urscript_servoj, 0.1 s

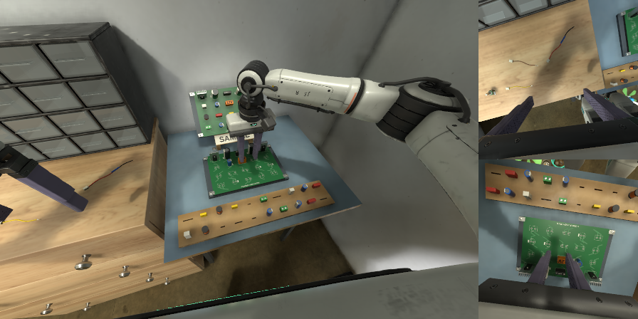R joints 87 23 -88 84 -93 91 -127, 510 -93 920, 1 0 -100, -12 99 0, 38. L joints 89 80 -66 125 -77 109 -133, 330 350 1036, 0 0 -100, 0 -100 0, 128. Torso joints 363. Base. Head -8 49. Camera 147 -11 1329, 65 -9 -75, -14 -99 0
servoj([1.5227, 0.4048, -1.5272, 1.4613, -1.6229, 1.5856, -2.2106]) # right
rq_move(180) # right
servoj([1.5446, 1.3937, -1.1451, 2.1760, -1.3402, 1.8996, -2.3251]) # left
rq_move(0) # left
set_torso([0.363])
set_base([0.000, 0.000, 0.0000])
set_head([-0.1400, 0.8540])

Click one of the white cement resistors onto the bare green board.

servoj([1.5483, 0.5521, -1.5352, 1.6688, -1.5895, 1.5935, -2.1489]) # right
rq_move(206) # right
servoj([1.5431, 1.3949, -1.1460, 2.1779, -1.3421, 1.8973, -2.3250]) # left
set_torso([0.364])
set_base([0.000, 0.000, 0.0003])
